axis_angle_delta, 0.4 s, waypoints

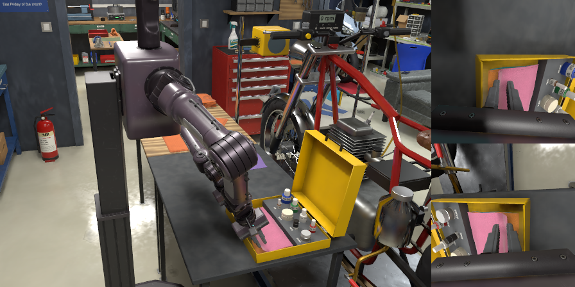R 354 -305 45, 47 0 -88, -88 1 -47, 12. L 357 -99 45, 47 -1 -88, 88 -1 47, 12. Base. Camera -148 -1233 897, 30 85 -42, 95 -32 2

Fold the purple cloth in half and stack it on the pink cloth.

right position: -0.8 0.1 2.0; rotation: 0.32 0.95 -0.01 1.1; gripper: 1.7
left position: -0.8 0.0 2.0; rotation: 0.35 0.94 0.01 1.2; gripper: 1.7
base: 0.0 0.0 0.0
